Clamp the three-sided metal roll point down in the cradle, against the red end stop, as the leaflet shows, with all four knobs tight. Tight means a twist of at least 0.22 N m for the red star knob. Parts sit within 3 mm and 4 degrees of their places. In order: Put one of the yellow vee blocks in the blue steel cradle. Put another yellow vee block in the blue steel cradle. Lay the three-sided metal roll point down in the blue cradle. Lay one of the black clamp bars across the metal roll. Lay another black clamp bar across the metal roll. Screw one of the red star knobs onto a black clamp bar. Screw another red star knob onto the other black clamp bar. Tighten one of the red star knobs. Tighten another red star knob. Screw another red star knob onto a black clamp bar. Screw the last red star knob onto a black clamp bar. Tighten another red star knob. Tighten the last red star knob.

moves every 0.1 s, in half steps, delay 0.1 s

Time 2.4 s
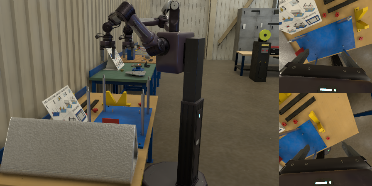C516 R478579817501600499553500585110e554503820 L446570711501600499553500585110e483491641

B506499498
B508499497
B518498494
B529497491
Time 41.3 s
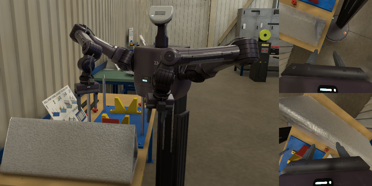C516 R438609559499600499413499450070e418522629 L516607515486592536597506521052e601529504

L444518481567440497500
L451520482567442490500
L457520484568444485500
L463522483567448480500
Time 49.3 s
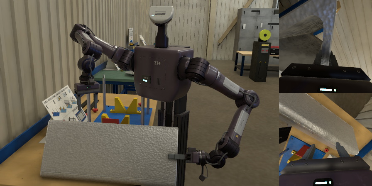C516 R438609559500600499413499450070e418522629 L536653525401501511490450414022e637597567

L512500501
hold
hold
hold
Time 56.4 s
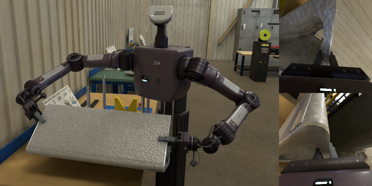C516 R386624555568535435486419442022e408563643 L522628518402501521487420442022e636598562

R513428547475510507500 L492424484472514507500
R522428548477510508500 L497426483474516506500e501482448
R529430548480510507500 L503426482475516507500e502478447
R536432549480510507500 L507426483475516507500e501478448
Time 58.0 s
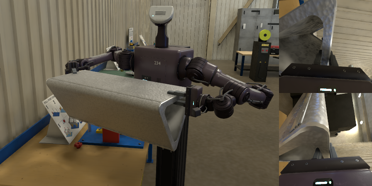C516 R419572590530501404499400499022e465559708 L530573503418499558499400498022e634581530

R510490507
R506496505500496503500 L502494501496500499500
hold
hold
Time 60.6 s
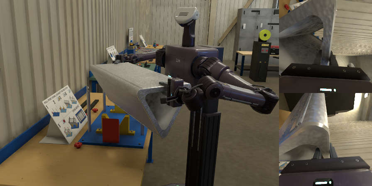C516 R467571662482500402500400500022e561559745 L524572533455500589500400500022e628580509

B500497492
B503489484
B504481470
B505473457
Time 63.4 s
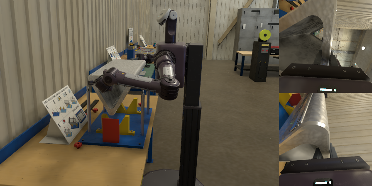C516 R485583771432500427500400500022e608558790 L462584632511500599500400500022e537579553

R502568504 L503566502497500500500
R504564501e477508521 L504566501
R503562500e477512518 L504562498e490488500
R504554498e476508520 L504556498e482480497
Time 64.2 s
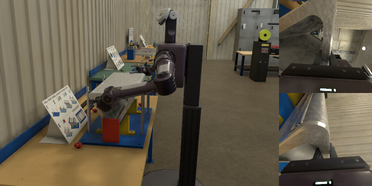C516 R485609772433500426500400500022e598561798 L462609632511499599500400499022e532574552

R504506498e494500505 L503508500
Re495498504
hold
R503498500
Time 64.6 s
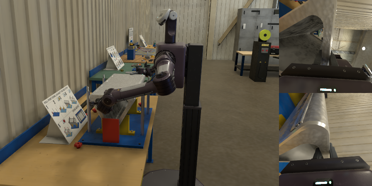C516 R485611772433500426500400500022e597561799 L463611632511499599500400499022e531574552

R503498500502500501500
L503498500498500503500
hold
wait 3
R501498498 L501500498
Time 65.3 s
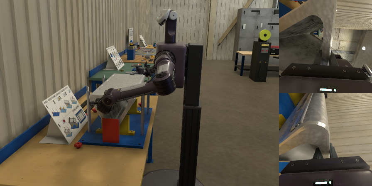C516 R485611772433500426500400500022e597561799 L463611632511499599500400499022e531574552

R502502497502502501500 L500502497
R502504497 L497502498
R501504496 L495504496496500502500
R501504496503502500500 L496506495
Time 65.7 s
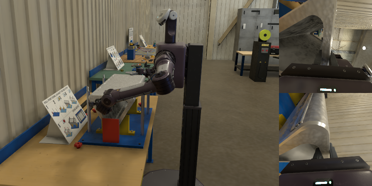C516 R485612771432499426501400500022e596562799 L462612632512499599500400499022e529572552

R501504496 L496506495
R501506496 L496506495
R502504494 L496504495
R501504496 L496506495
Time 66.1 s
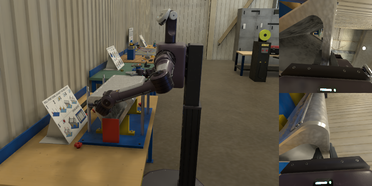C516 R485613770432499427500400500022e595562800 L461613631512500599500400500022e528571552

R499508494503502500500 L496510495496500502500
R499510494 L496512495
R501512496 L496512495
hold
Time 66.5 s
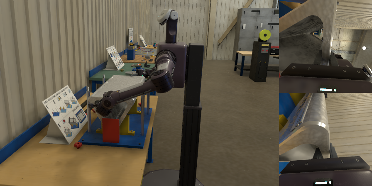C516 R485614770432499427501400500022e594562800 L462614631512500599500400500022e528571552

hold
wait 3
R497498498503500500500 L497500498
hold
R498498499
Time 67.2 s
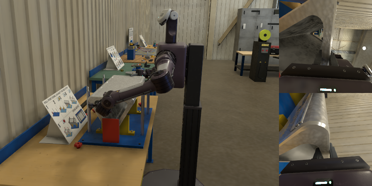C516 R485614770432500427500400500022e595562800 L462614631512500599500400500022e528571552

L498500499
R501498498 L501498498496500502500
hold
hold
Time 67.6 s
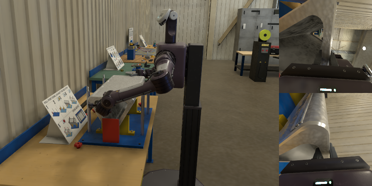C516 R484614770432500426500400500022e595562800 L462614631512500599500400500022e529572552

hold
hold
R503496500 L504496498
hold
hold
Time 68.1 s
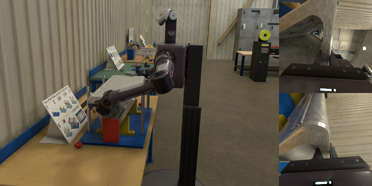C516 R484614770432500426500400500022e595562800 L462613631512500599500400500022e529572552

hold
R503500500500500500530 L501500498500500500530
hold
hold
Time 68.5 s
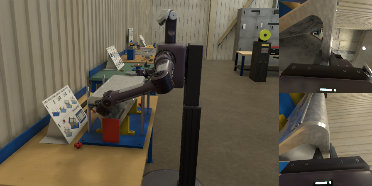C516 R485614770432499426500400501022e595562800 L462614631511499599500400499022e529572552

hold
hold
hold
R501500498
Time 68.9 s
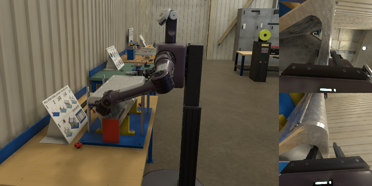C516 R485613770432500426500400500052e595562800 L462613631512500599500400500052e529572552

hold
R504502501500500500508 L502502497
R511510505500502500500 L497508488
R519512511 L493512475
R530506524 L496506462
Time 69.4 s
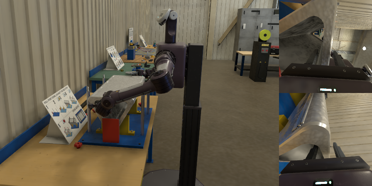C516 R485615770432500427500400500052e595562800 L461614629512500599500400500052e528571552

R536504539500500497500 L495500452
R539512548500500490500 L496496448
R532528551498500476500 L498494452500500503500
R515550551497500456500 L498490462
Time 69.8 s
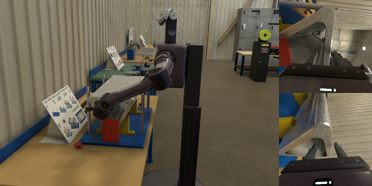C516 R492617778432502427497400500060e598560798 L459615619511500599500400500052e525567552

R496570549499502440500 L499484474502498504500
R477586548500508428500 L499478484502496504500
R466596547504516424500 L501470491502496507500
R465596548509524423500 L502462494502498507500
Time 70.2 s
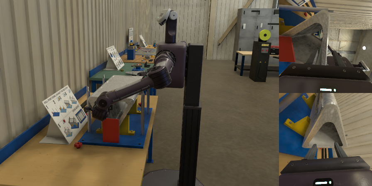C516 R492632789436530429455411503060e590555803 L458612613509499600503400499052e525566551

R468590554514530426500 L502456494502498507500
R474584563520534428500 L504448495504498505500
R483578567522538432500 L508444496
R490568567523540438500 L511444498500502497500
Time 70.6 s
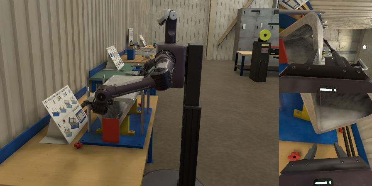C516 R484652801451568446415448511060e575557809 L458603612507498600508400497052e528568551

R496554559523536448500 L515448503500506493500
R499538542519526464500 L519454509499506492500
R501522526513516479500 L519464509499506492500e508496499
R502508511506508492500 L515474506499504494500
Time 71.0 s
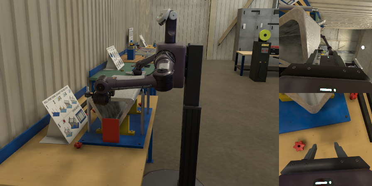C516 R483665814471590468406481529060e563561811 L461592613509498600503400498052e530570551

L512486504500504497500
R503498500500500500500 L506494502
hold
hold
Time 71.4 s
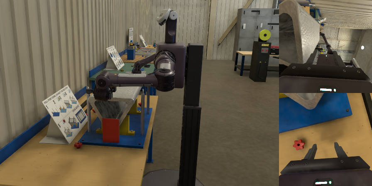C516 R483666815474592471407484532060e562562811 L463588614512499599500400499052e531569551

R500498500
L504498498
hold
hold
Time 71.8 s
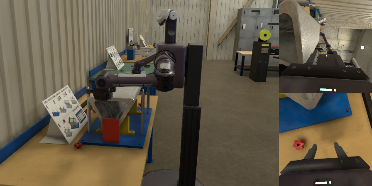C516 R483666815474592471407484532060e561562811 L463588614512499599500400499052e531569551

hold
hold
hold
R500500500
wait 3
R501490498e496492499 L503492500e500492500
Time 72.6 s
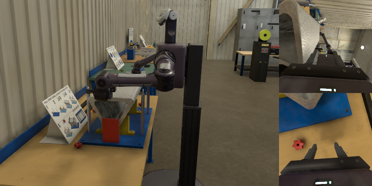C516 R483666815474592471407484532060e561562811 L463588614512499599500400498052e531569551

R501476498e496478499 L503478500e500478500
R500460500e497466500 L503462500e500464500
R503450500e500460500 L504450498e500462500
R503450500e500460500 L504450498e500462500
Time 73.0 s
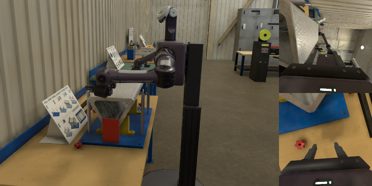C516 R482660815474592471407484532060e561558811 L463582614512499599500400498052e531565551

R503458500e497462500 L501458498500500500500e497462500
R501464498e494464501 L501462498e497460500
R500464500e494464501 L503464500e497460500
R501472498e490464500 L503474500e497460500
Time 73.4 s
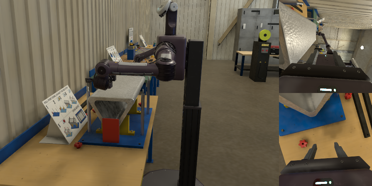C516 R482650815474592471407484532060e562549811 L463573614512499599500400499052e531557551

R503488500e490478500 L503488500e496470502
hold
hold
hold
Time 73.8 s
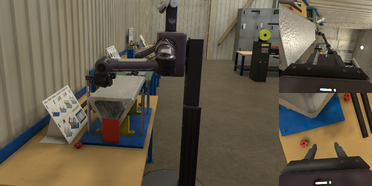C516 R483648815474592471407484532060e561544811 L463571614512499599500400499052e531551551

hold
B501499502
B505496512
B511491528
B516488538
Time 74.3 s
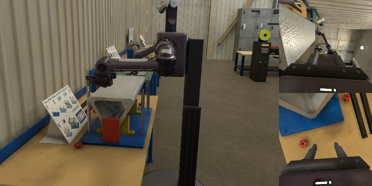C516 R480648815474592471406483531060e558544812 L463571613511498599500400498052e532551551

B515489536
B509493522
R507496498 B505496513
B507493520
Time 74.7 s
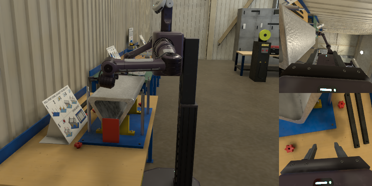C516 R460649812478592468404484521060e540544816 L463571610501499600500400499052e540551554

B512488534
L497500500 B514487538
B511490528
B506494514
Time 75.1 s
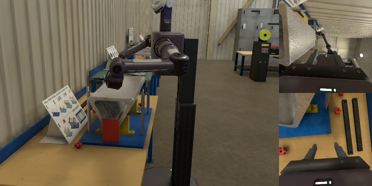C516 R447648806480592467402483513060e524544818 L468571605492498600501400498052e547551557

B505494515
B508490528
B512486538
B512486534
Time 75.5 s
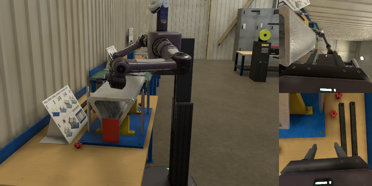C516 R437648803482592466402483507060e513544820 L470570603486498599501400499052e552551561

B507491520
B504495513
B506492521
B510486534
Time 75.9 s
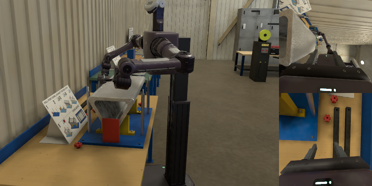C516 R423649799485592464401484500060e499544820 L470571603478499598500400499052e557551565

B511484538
B508488527
B504493514
B504492515
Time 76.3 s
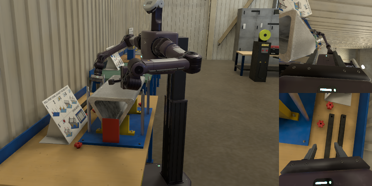C516 R409648791489592463402484490060e482544820 L476571600469499595500400499052e565551572

B507487529
B509483539
B508485533
B504492517
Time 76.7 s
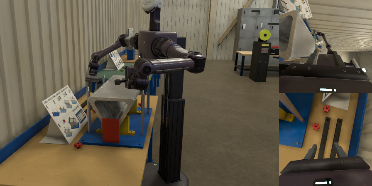C516 R399647784491592462403483482060e469544819 L482571599461498592501400499052e571551578

hold
hold
hold
hold
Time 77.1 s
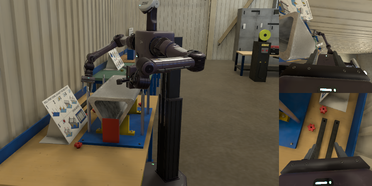C516 R394648782493592462404484479060e464544819 L482570600459499591501400499052e573551581

hold
hold
hold
hold
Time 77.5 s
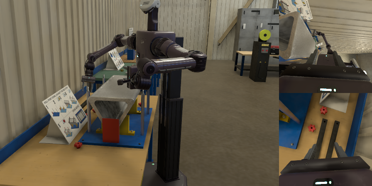C516 R394648782493592462404484479060e464544819 L482571599459499591501400499052e573551581

hold
R496504502503502500500
R487514508508506496500
R478526513513512492500
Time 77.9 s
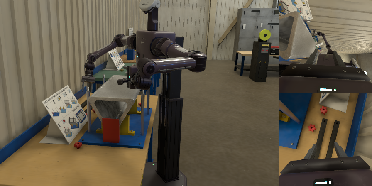C516 R394648782492592463403484480060e463544819 L482570599459499591501400499052e573551581

R470534518520518490500
R465542521525526489500
R462544524531530488500
R466538522530528490500
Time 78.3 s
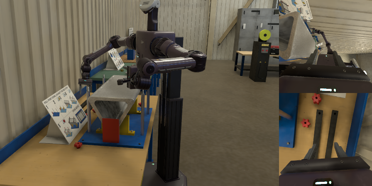C516 R387656786495597477401493492060e453547812 L482571599459499591501400499052e573551581

R471530519528524493500
R483520517521518495500
R490510510514512498500
R496504505
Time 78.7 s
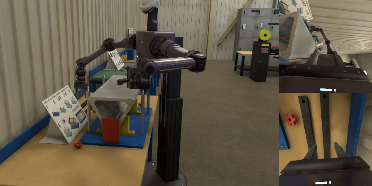C516 R381663790500600497400500509060e443552802 L482571599459499591501400499052e573551581

hold
hold
hold
hold
R502508501
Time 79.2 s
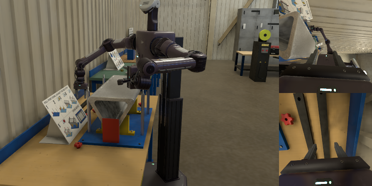C516 R380664790500600500401500512060e441552801 L482571599459499591501400499052e573551581

R502520501
R502536501
R503548500
R503550500
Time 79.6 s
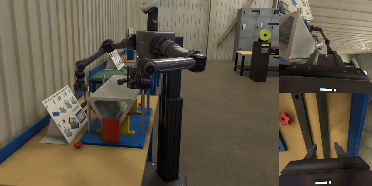C516 R380669790500600500401500512060e440555799 L482571599459499591501400499052e573551581

R502548501502502501500
R502542501
R503536500500500500500
R502526501
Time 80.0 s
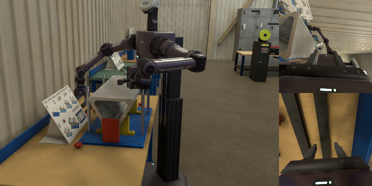C516 R380680790500600500401500513060e438561793 L482571599459499591501400499052e573551581

R502518501
hold
hold
R502498501500500500460
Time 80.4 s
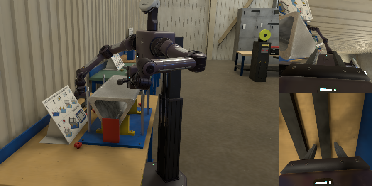C516 R380684790500600500401500512060e437565790 L482571599459499591501400499052e573551581

R502498501500500500460
R503498500500500500460
hold
R502498501500500500460
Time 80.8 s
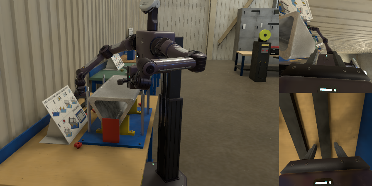C516 R380684790500600500401500512059e437565790 L482571599459499591501400499052e573551581

R502498501500500500460
R502500501502500501466
hold
R502496501500500500500
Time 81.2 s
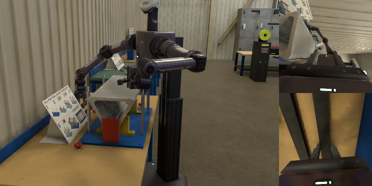C516 R380684790500600500401500512034e437565790 L482571599459499591501400499052e573551581

R502480501
R502456501
R500434500e504456528
R503422500e509450531
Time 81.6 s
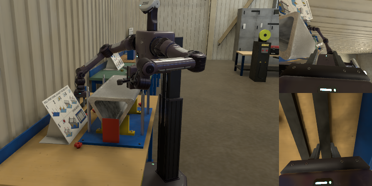C516 R380680791500600501401500512034e438562793 L481571599459499591501400499052e573551581

R504428498
R503446500
R501470498
hold
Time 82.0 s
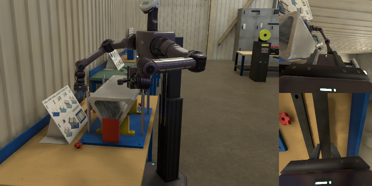C516 R380666791500600500401500512034e441553800 L482570599459499591501400499052e573551581

hold
hold
hold
hold
hold
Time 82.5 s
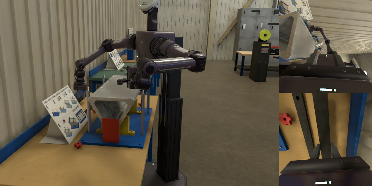C516 R380666790500600500401500512034e441553800 L482570599459499591501400499052e573551581

R503490500 L503494500
R503478500e497482498 L503482500e497480498
R502462501e498464496 L506466499e497462498
R502448501e498456499 L506454499e497456498
R504446501e500458500 L504452501e498460499
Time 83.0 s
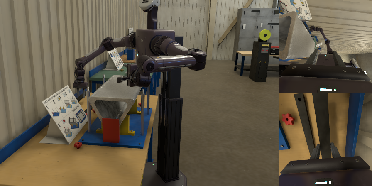C516 R380661790500600500401500512034e441549800 L482566599459499591501400499052e574548581

R503448500e498458499 L504452501e497458498
R503456500e496460495 L503458500e497454498
R501464498e495464494 L503468500e495454496
R503480500e494478491 L504484501e495466496
